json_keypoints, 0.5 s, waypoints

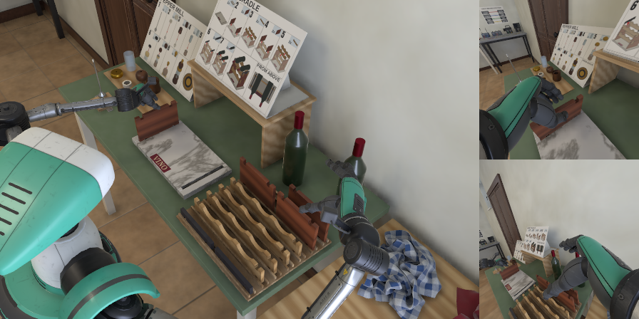R 510 -293 1315, -1 85 -53, 88 26 40, 96, tips 15 -12 123, 21 106 124, 4 106 125, -13 107 122, -28 104 102. L 543 520 1014, 56 -2 -83, -24 -96 -14, 26, tips 15 -26 124, 20 -67 126, 4 -67 125, -13 -67 122, -27 -69 110. Base. Camera -35 -736 2087, 42 56 -71, 79 -61 0
{"right": {"points": [511.5, -395.4, 1378.2, 459.6, -308.3, 1291.8, 561.4, -278.4, 1338.5], "thumb": [14.9, -12.1, 123.1], "index": [21.1, 105.7, 124.2], "middle": [3.9, 106.3, 125.3], "ring": [-12.5, 106.7, 121.6], "little": [-28.1, 104.4, 102.2]}, "left": {"points": [476.7, 522.8, 1113.6, 537.9, 498.1, 1010.8, 549.0, 542.2, 1017.1], "thumb": [15.1, -26.0, 124.5], "index": [20.4, -67.0, 126.0], "middle": [4.4, -66.7, 125.2], "ring": [-12.6, -67.3, 121.6], "little": [-27.4, -68.8, 109.6]}, "base": [0.0, 0.0, 0.000]}

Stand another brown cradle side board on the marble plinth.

{"right": {"points": [512.1, -395.8, 1378.0, 460.1, -308.7, 1291.6, 562.0, -278.8, 1338.3], "thumb": [14.9, -12.0, 123.1]}, "left": {"points": [511.1, 408.7, 1147.1, 556.2, 342.1, 1055.3, 588.3, 373.6, 1059.2], "thumb": [15.1, -26.5, 124.5], "index": [21.4, -67.0, 124.9], "middle": [4.4, -66.8, 125.1], "ring": [-12.6, -67.6, 121.6], "little": [-27.4, -68.9, 109.6]}}
